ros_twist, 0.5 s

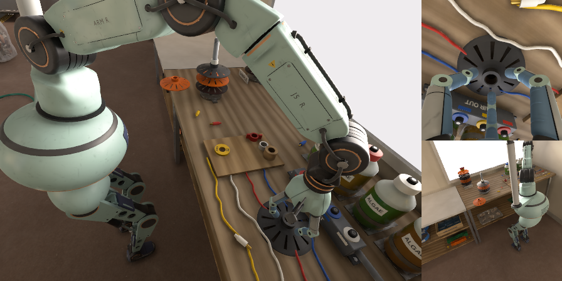R 358 -526 844, 0 0 -100, 26 97 0, 55, tips 0 -36 146, 31 18 146, -31 18 146. Base. Camera 6 -614 1324, 44 60 -67, 85 -51 10

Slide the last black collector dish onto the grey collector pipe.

twist: {linear: {x: 0.000, y: 0.000, z: -0.019}, angular: {x: 0.00, y: 0.00, z: 0.00}}
gripper: {position: 0.043}
thumb: {thumb_x: 0.000, thumb_y: 0.018, thumb_z: 0.000}
index: {index_x: -0.014, index_y: -0.009, index_z: 0.000}
middle: {middle_x: 0.016, middle_y: -0.010, middle_z: 0.000}
cmd_vel: {linear: {x: 0.000, y: 0.000}, angular: {z: 0.000}}
